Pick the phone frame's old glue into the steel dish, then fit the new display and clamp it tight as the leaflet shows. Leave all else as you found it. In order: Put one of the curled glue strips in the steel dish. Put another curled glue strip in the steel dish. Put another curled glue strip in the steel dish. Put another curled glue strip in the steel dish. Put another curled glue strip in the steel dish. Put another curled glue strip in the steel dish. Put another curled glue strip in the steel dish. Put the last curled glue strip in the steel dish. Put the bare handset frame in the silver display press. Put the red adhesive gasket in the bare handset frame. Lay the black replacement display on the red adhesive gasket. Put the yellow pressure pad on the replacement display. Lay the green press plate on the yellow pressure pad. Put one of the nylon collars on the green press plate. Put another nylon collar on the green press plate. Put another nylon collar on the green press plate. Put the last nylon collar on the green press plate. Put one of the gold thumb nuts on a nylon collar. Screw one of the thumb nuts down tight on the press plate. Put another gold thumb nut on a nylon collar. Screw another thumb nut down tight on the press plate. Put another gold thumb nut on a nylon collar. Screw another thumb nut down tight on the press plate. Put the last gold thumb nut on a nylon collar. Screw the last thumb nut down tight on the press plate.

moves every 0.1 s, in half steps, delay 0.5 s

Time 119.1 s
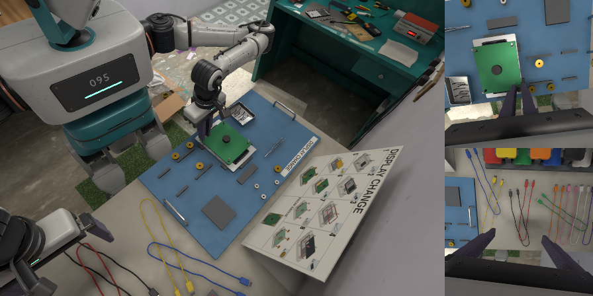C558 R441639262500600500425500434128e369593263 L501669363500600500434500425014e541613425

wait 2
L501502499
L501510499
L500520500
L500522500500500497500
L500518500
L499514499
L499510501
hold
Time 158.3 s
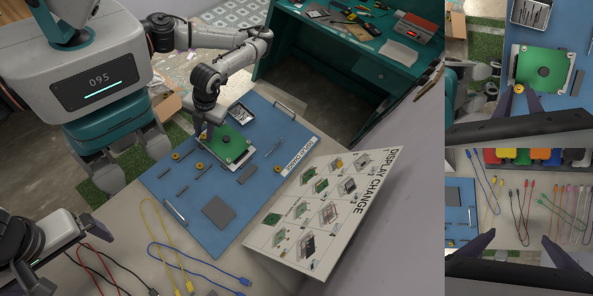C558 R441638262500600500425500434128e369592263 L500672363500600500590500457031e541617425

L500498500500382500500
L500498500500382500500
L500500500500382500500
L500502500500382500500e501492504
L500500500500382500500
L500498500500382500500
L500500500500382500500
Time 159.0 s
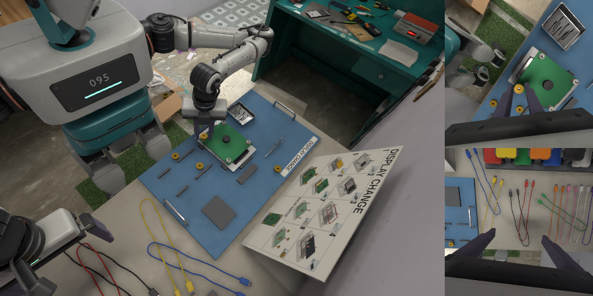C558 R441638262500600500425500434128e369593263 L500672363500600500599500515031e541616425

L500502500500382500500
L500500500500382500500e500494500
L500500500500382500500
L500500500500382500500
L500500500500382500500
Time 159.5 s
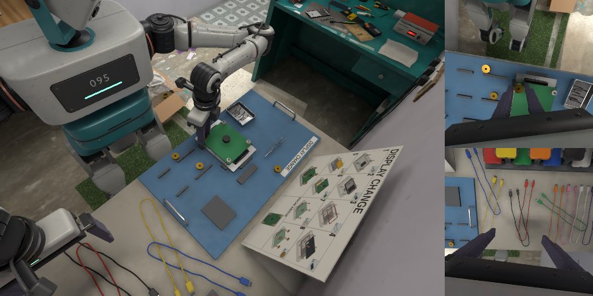C558 R441638262500600500425500434128e369593263 L500671363500600500530500596031e541615426

L500500500500382500500e501490501
L500500500500382500500
L499500499500382500500
L500500500500382503500
L500500500499382501500
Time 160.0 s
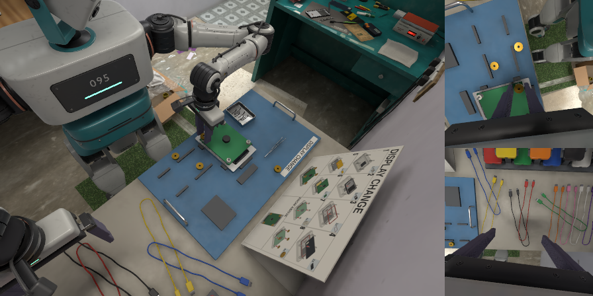C558 R441639262500600500425500434128e369593264 L500672363500600500427500568031e541615426

L500500500500382500500
L500500500500382500500e501494499
L500500500500382500500
L500500500500382500500
L500500500499382501500
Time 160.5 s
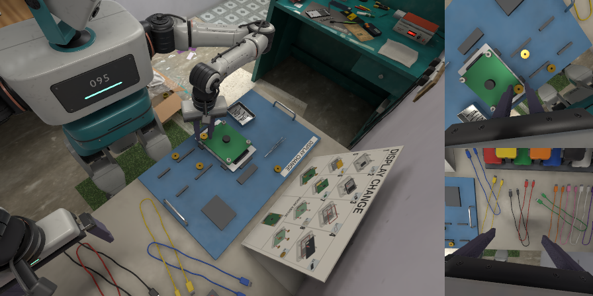C558 R441639262500600500425500434128e369593264 L500672363500600500407500464031e541614426

L500500500499382501500e497490506
L500500500500390500484
L500500500500430500500
L500500500500474500500
hold
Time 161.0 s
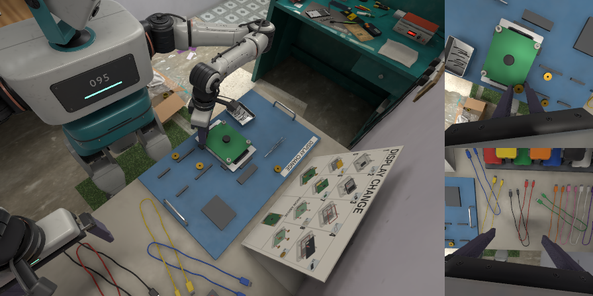C558 R441638262500600500425500434128e369593263 L500672363501600500493500400031e541613426

hold
hold
hold
L500500500500550500500
L500500500500600500500
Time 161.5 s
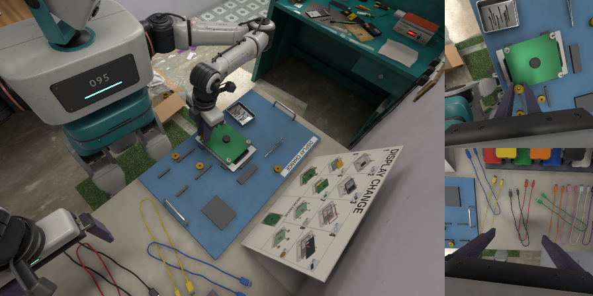C558 R441639262500600500425500434128e369593263 L500672363500600500564500423025e541612426

L500500500500618500500
L500500500500618500500
L500500500500618500500e500500500
L500500500500618500500
L500500500500618500500
L500500500500618500500
L500500500500618500500e500500500
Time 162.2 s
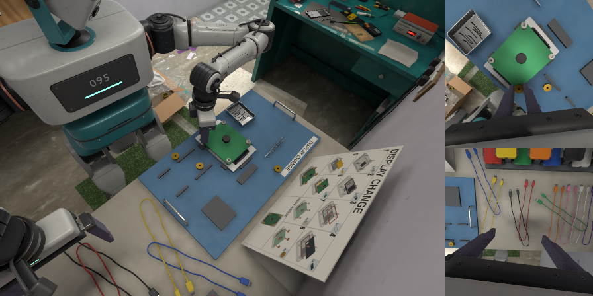C558 R441639262500600500425500434128e369593263 L500672363500600500509500400025e541613426

L500500500500618500500
L500500500500618500500
L500500500500620500500
L500500500500620500500
L500500500500618500500e499496496
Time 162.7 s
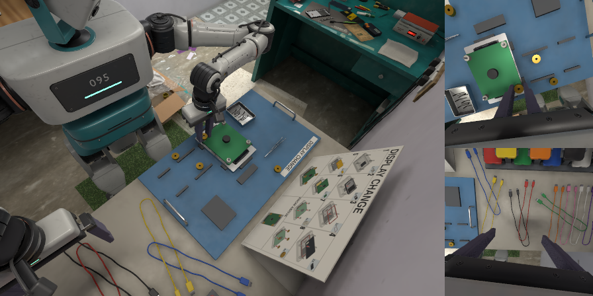C558 R441639262500600500425500434128e369593263 L500672363500600500415500448025e541614426

L500500500499618499500
L500500500499618499500
L500500500500618500500
L500500500500618500500
L500500500499618499500
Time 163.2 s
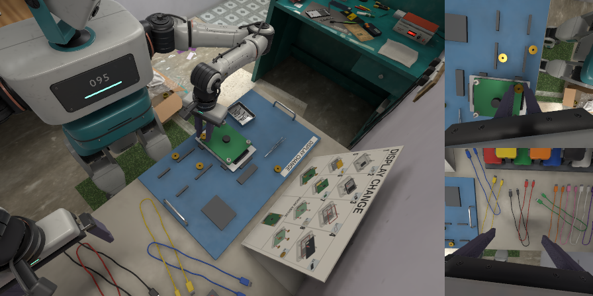C558 R441638262500600500425500434128e369593263 L500672363500600500417500555025e541615426

L500500500500618500500e501500501
L500500500500618500500
L500500500500618500500
L500500500500618500500
L500500500500618500500e500498500
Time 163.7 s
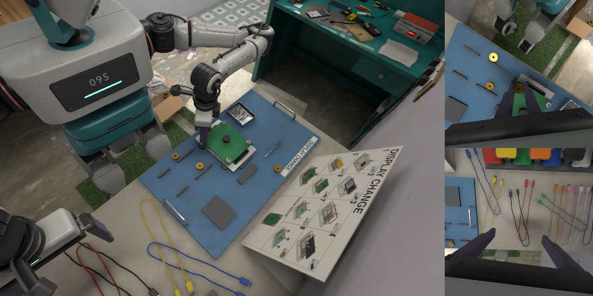C558 R441639262500600500425500434128e369592263 L500672363500600500513500599025e541616426

L500500500500620500500
L500500500500612500510
L500500500500568500506
L500500500500524500500
hold
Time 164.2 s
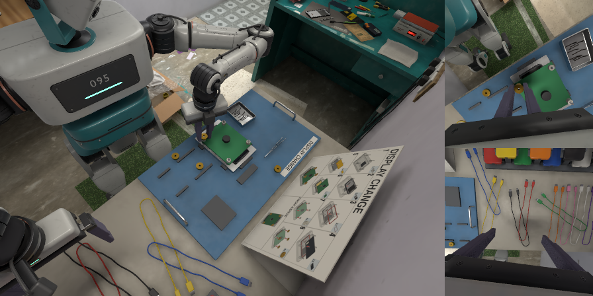C558 R441638262500600500425500434128e369593264 L500672363500600500595500531025e541617425

hold
hold
hold
hold
L500500500500450500500
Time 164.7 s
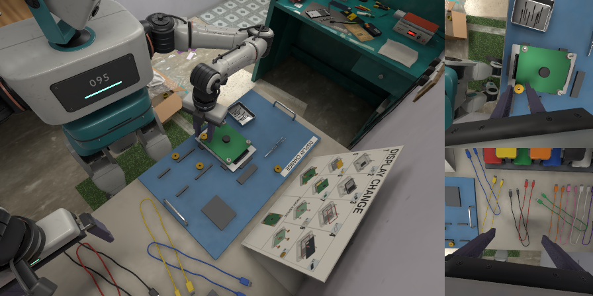C558 R441639262500600500425500434128e369593263 L500672363500600500590500457035e541617425

L500500500500400500500
L500500500500384500500e501494504
L500500500500382500500
L500500500499382499500
L500500500500382500500
L500500500500382500500e500492500
